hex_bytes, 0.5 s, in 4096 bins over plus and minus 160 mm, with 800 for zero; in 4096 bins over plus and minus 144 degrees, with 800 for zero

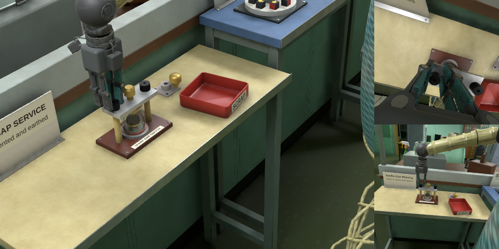R -229 783 1236, -1 100 0, 64 1 77, 24. Base. Camera 918, -3 58 82, 100 6 0

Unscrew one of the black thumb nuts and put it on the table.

7A97607FE7FE8014DBFED800800800
